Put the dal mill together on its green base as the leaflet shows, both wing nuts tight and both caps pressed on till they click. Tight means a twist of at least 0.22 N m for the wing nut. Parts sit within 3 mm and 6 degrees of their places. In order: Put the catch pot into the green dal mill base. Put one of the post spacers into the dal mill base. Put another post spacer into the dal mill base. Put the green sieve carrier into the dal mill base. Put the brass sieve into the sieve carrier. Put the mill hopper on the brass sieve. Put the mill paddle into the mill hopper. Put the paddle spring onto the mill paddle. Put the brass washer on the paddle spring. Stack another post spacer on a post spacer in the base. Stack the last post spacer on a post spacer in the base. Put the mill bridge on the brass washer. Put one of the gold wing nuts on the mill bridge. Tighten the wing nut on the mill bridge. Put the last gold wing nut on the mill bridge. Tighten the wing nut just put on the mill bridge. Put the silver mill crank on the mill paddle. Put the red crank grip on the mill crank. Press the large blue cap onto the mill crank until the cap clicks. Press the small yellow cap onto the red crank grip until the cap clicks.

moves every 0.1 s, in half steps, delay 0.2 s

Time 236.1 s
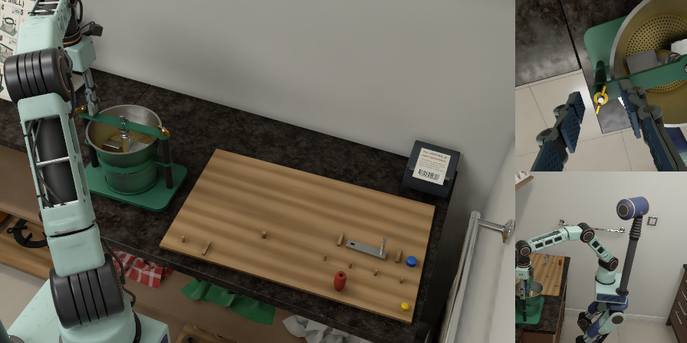C545 R401739548500600500596500471044e414656462

R500500500500390500500
R500500500500390500500
R502500500500390500500
R500500500500392500500
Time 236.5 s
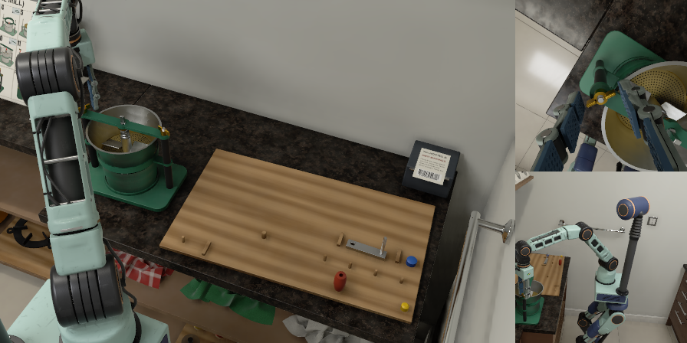C545 R401739548500600500585500552044e419656463

R500500500500392498500
R500500500500396498460
R498500500498422500460
R500500500498452500460
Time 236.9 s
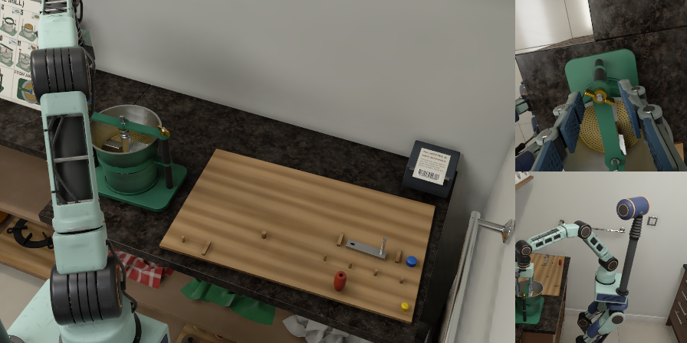C545 R401739548500600501519499598044e423656464

R500500500500482500466
R500500500502510500500
R500500502502550500500
R500500502500584500500
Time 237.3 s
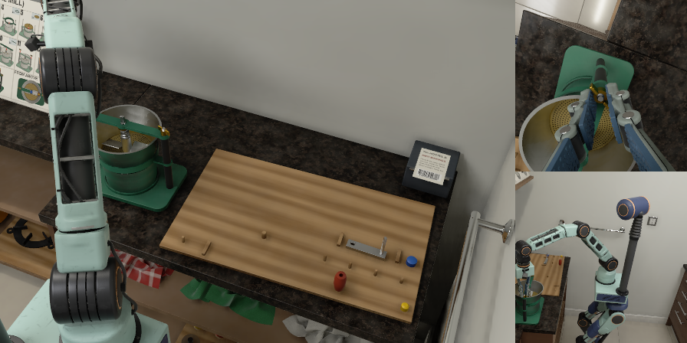C545 R401739548500600500478500598015e426656465

R500500502500600500500
R500500502502604500500e475498493
R500500502502602500500
R500500502502602500500
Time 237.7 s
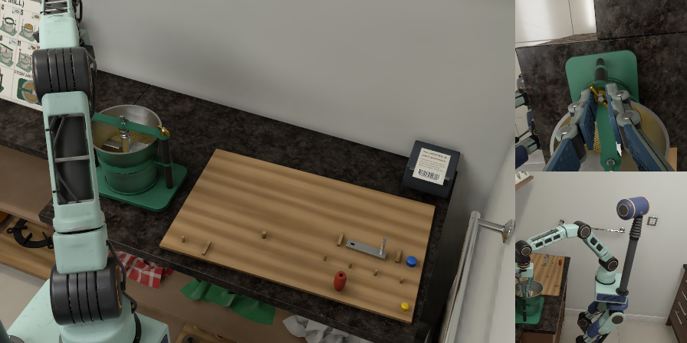C545 R401739548500600500531500595014e423656464

R500500502502604500500
R500500502502604500500
R500500502502604500500
R500500502502602500500
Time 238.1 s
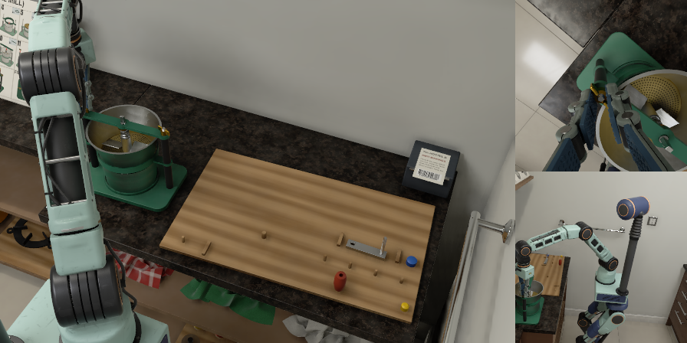C545 R401739547500600499589500546014e418656463

R500500502502600500500
R502500502502602500500
R502500502502602500500
R502500502502600500500
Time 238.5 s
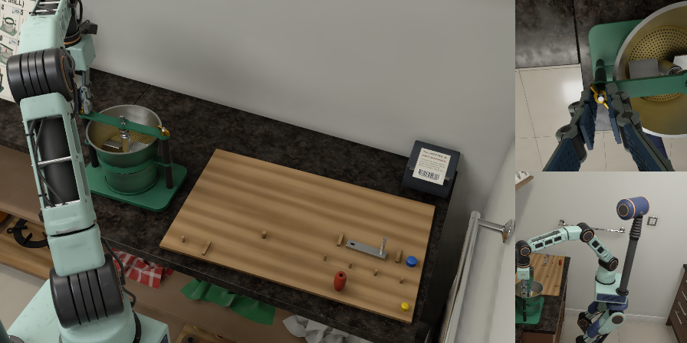C545 R401739547500600499596500471014e414657462

R502500502502602500500e475504495
R502500502502596500500
R502500502502558500500
R502500502502520500500
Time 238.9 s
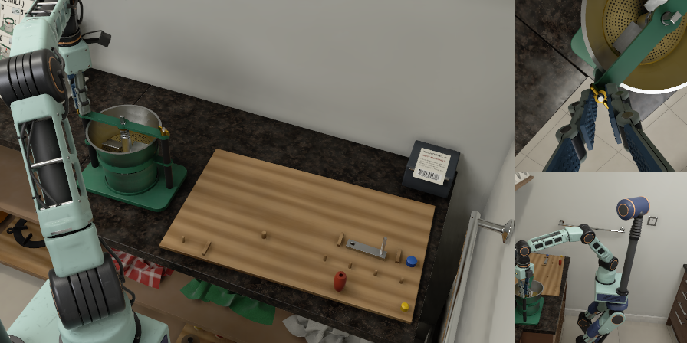C545 R401739548500600499548500412014e410658462

hold
hold
R502500502500492498530
R502500502500478498500
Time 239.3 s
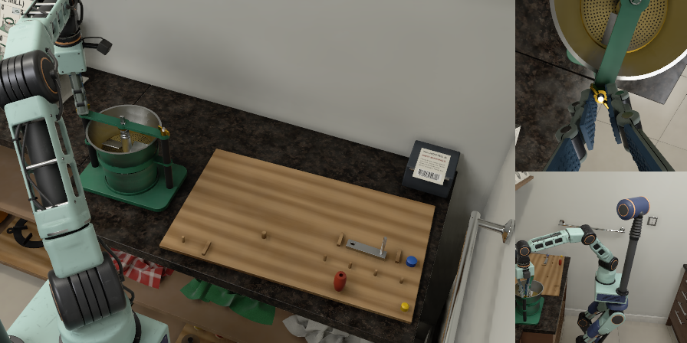C545 R401739548499600500523500403014e409658461

R502500502500442500500
R500500498500406500500
R500500498500392500500
R500500500500392500500
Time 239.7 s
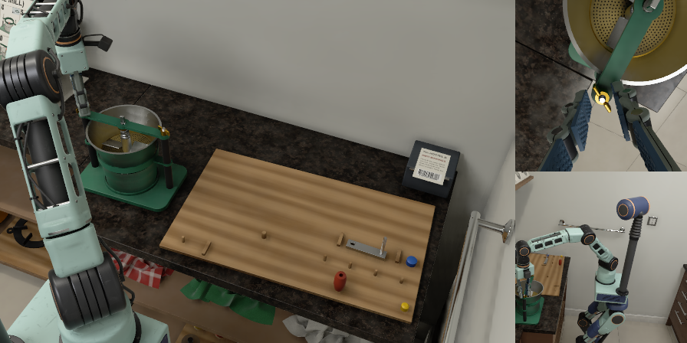C545 R401740548500600500543500410035e410658462

R500500502500390500500
R500500500498388500500
R500500500498390498500
R500500500500390498500
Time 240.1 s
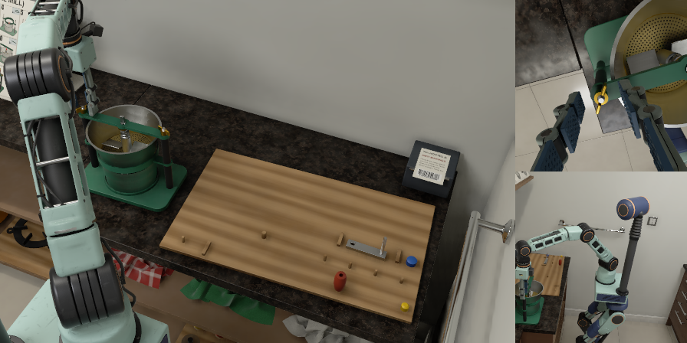C545 R401740548500600500596500471044e415656462

R500500500500392500500
R500500500500390500500e514498502
R500500500500390500500
R498500498500390500500
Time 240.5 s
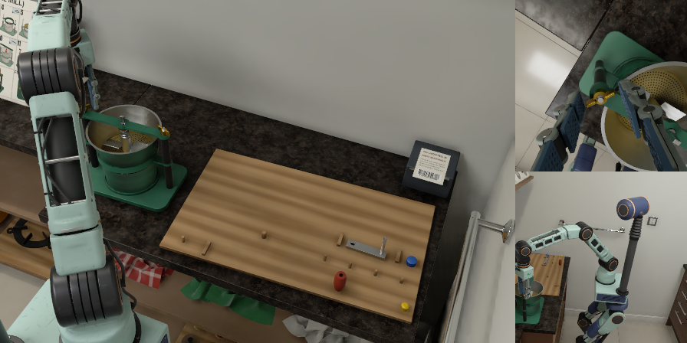C545 R401739548500600500585500552044e419656463

R502500500500390498500
R500500500498394498460
R500500500498422500460
R500500500500454500460
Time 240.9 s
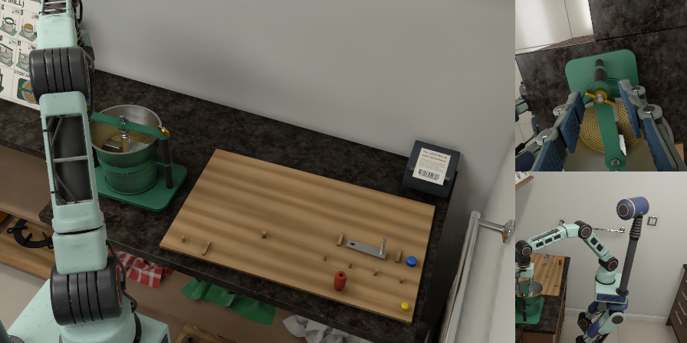C545 R401739548500600501518499598044e423656463

R500500500500482500465
R500500500500510500500
R500500502500552500500
R500500502500586500500
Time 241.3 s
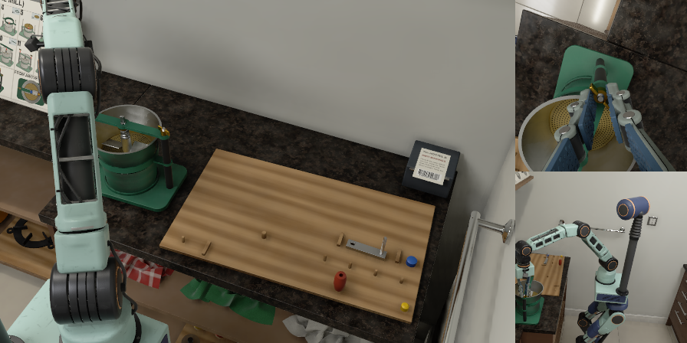C545 R401739548500600500478500598015e425656464

R500500502502600500500
R500500502502602500500
R500500502502602500500
R500500502502602500500
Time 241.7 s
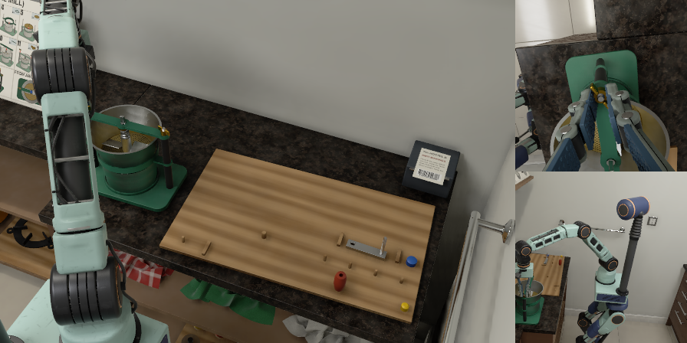C545 R401739548500600500531500595014e423656464

R500500502502604500500
R500500502502604500500
R500500502502602500500e475500495
R500500502502602500500
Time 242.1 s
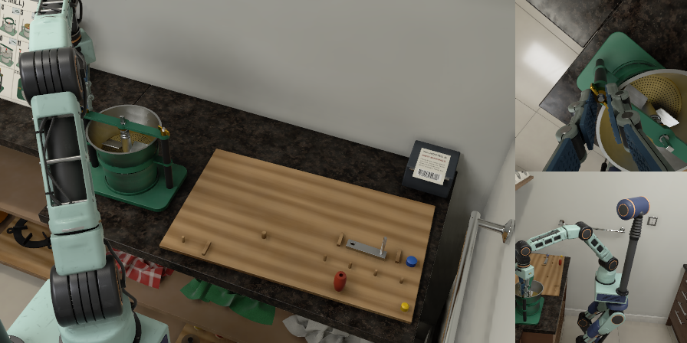C545 R401740547500600499589500546014e419656463

R500500502502602500500
R502500502502602500500
R502500502502600500500
R502500502502602500500
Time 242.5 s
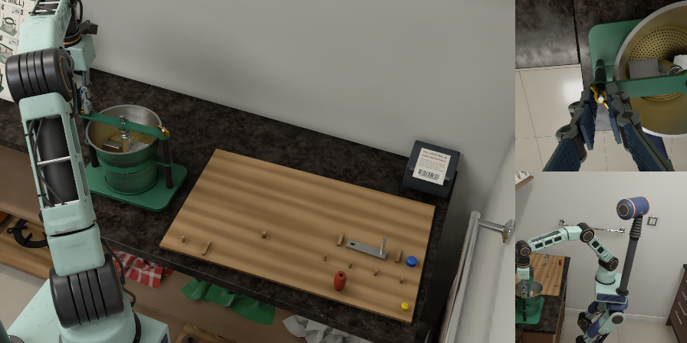C545 R401740547500600499595500470014e414657462

R502500502502602500500
R502500502502596500500
R502500502502560500500
hold
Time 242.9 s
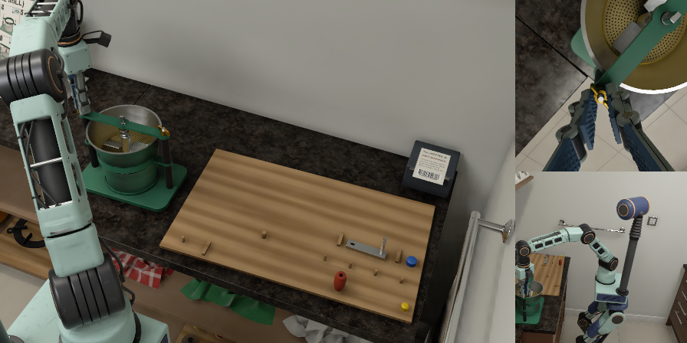C545 R401740548500600499548500412014e410657462

R502500502500502498500
hold
hold
R502500502502492500530
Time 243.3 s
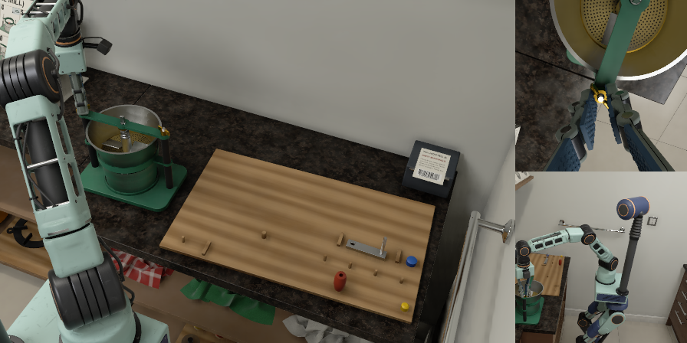C545 R401740548500600499523499403014e409658461

R502500502502478500500
R502500500500442500500
R500502498498408500500
R500500500498392498500e512500503
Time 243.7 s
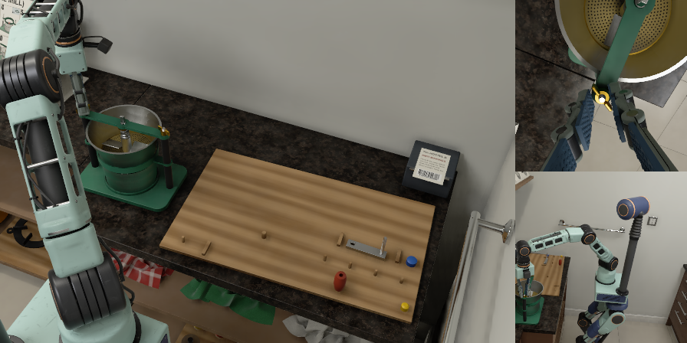C545 R401739548500600500530500405027e409657461

R500500500500390498500
R498502500500390500500
R502500500500390500500
R502500500498392500500
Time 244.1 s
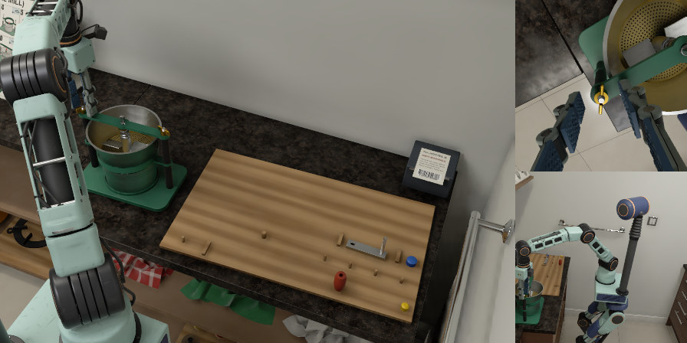C545 R401740548500600500587500451044e413657462

R500498500498390500500
R500500500500390500500
R500500500500390500500
R500500500500390498500
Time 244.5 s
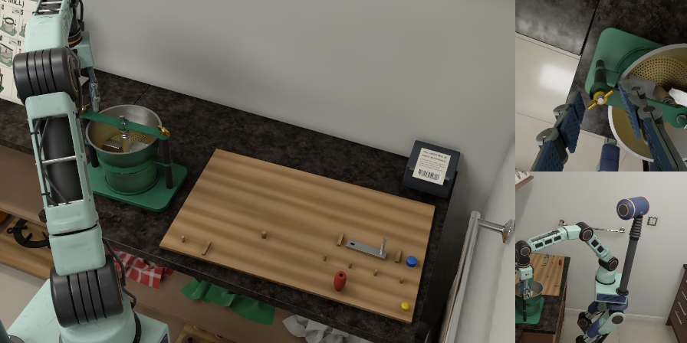C545 R401740548500600500595500532044e418656463

R500500500500390498500
R500500500500390500500
R500500500500394500460
R500500500500422500460
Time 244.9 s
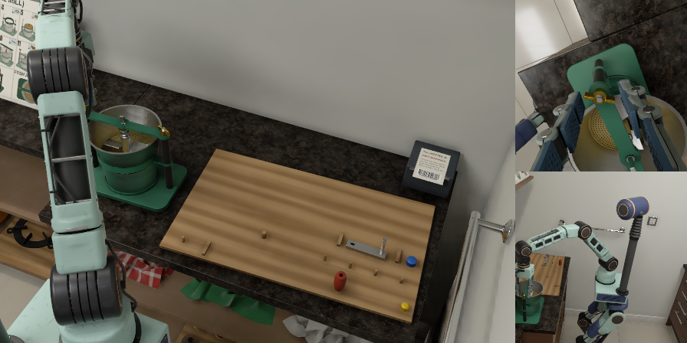C545 R401740548501600500539500592044e422656464

R498500500500454500460
R500500500500482500461
R500500500500510500500
R500500502500550500500
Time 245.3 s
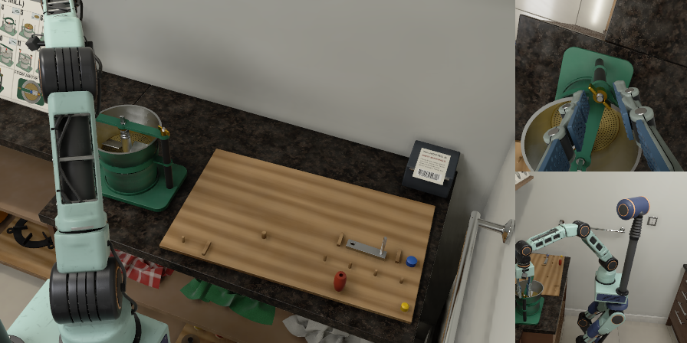C545 R401740548500600501480499598027e426656464

R500500502500584500500e475500497
R500500502500600500500
R500500502500602500500
R500500502502602500500
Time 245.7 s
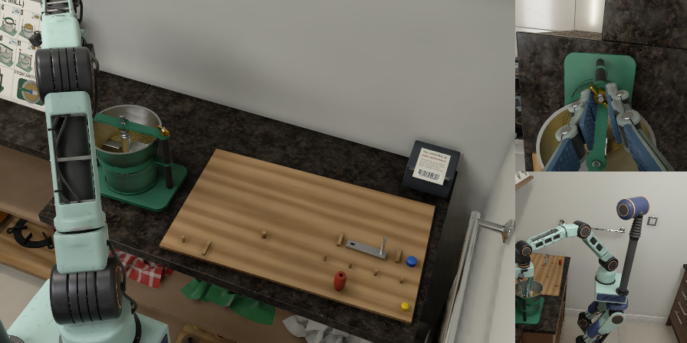C545 R401740548500600500512500599014e423656464

R500500502502602500500
R500500502502602500500
R500500502502602500500
R500500502502602500500
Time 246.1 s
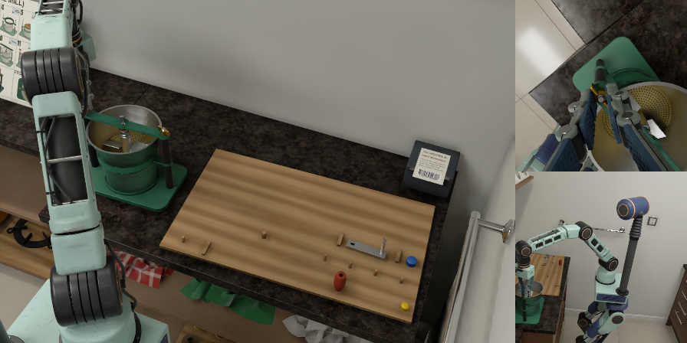C545 R401740547500600500577500563014e419656463

R500500502502602500500
R502500502502600500500
R502500502502600500500
R502500502502600500500
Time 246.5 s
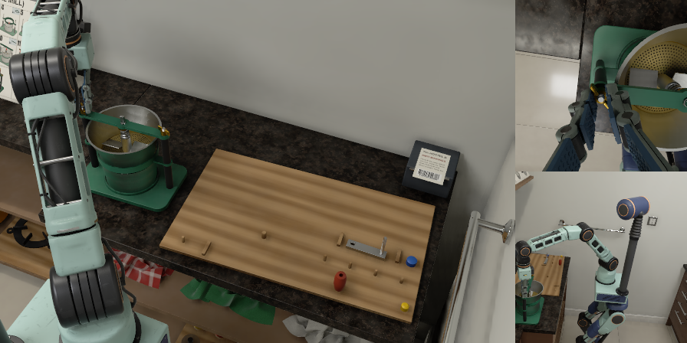C545 R401740547500600499600500492014e415656462

R502500502502600500500
R502500502502600500500
R502500502502592500500e477504495
R502500502502558500500
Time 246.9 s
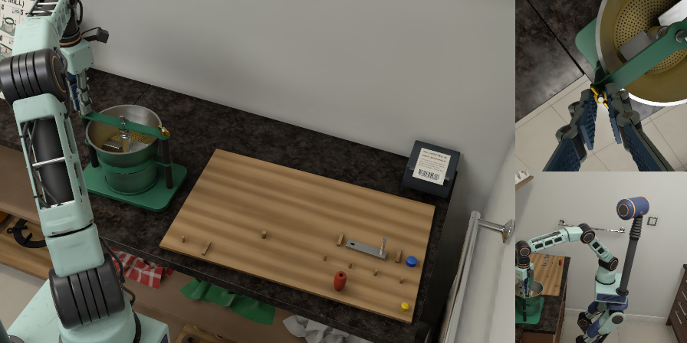C545 R401740548500600499566499425014e412657462

hold
hold
R502500502500500500500
hold
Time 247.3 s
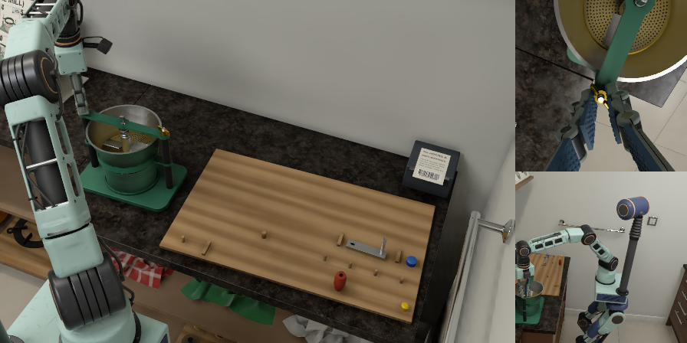C545 R401740548500600500528500404014e409658461

hold
R502500502500522500500
R502500502500546500500
R502500502502554500500
R502500500502554500500
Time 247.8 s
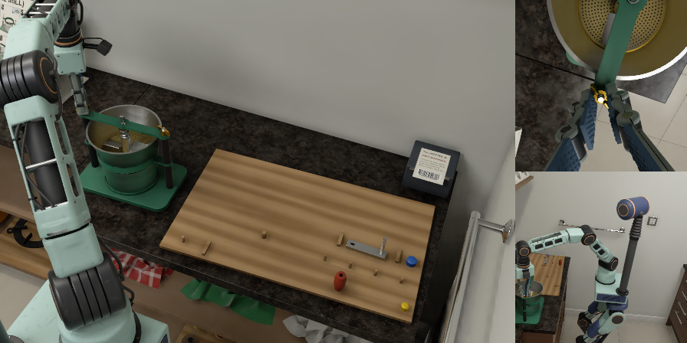C545 R401740548499600499516499401014e408658461

R502500500500556500500
R502500500500556500500
R502500500500554498500
R502500500500554500500
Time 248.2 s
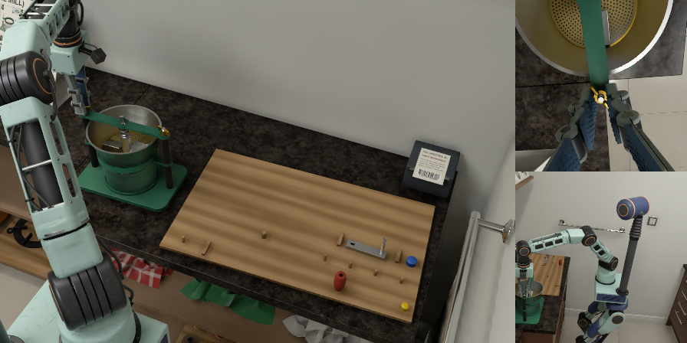C545 R401740548499600500474500403014e406658461

R502500500500556500500
R502500500500554500500
R502500500500540498500
R502500500500526498500
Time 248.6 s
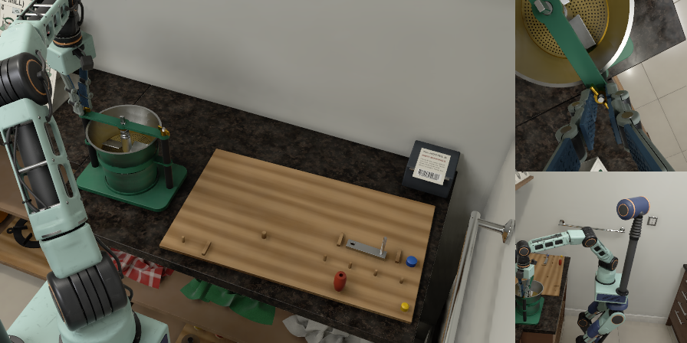C545 R401740548499600500438499422014e404659461

R500500500500496500500
hold
hold
hold
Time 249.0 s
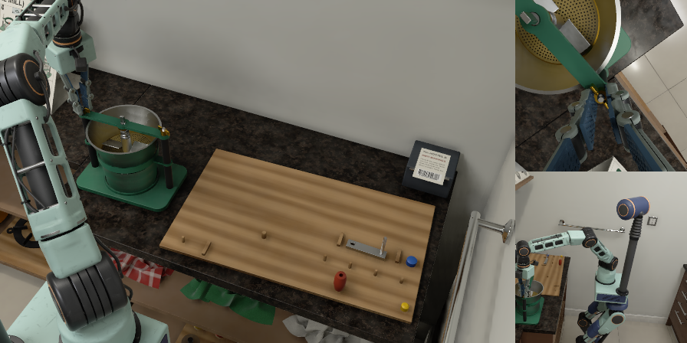C545 R401740548499600500430499428014e403660461

hold
R500500500500514500500
R500500500500526500500
R500500500500522500500
hold
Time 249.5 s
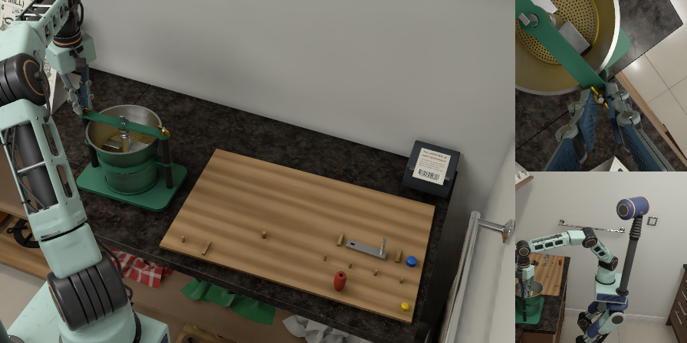C545 R401740548499600500426499433014e403660461

hold
R500500500500502500515
hold
hold
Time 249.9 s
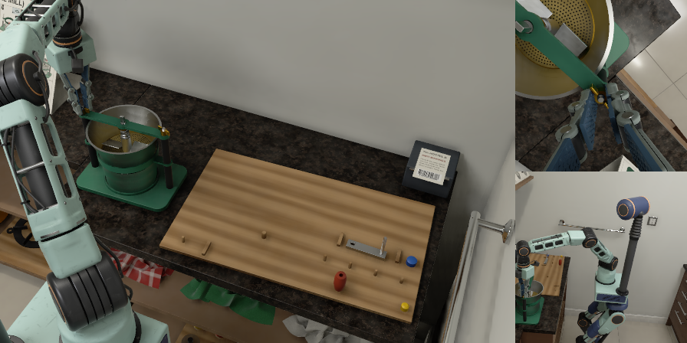C545 R401740548499600500422499437015e403660461

R500500500500502500500
R500496500
R502478500
R508456497
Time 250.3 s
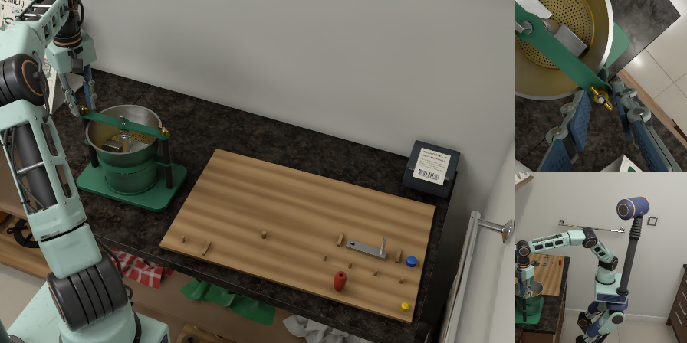C545 R401740548499600500422499438030e403660461

R533442486500498500500
R559444475500494500506
R583464466500494500500
R596484462500494500500
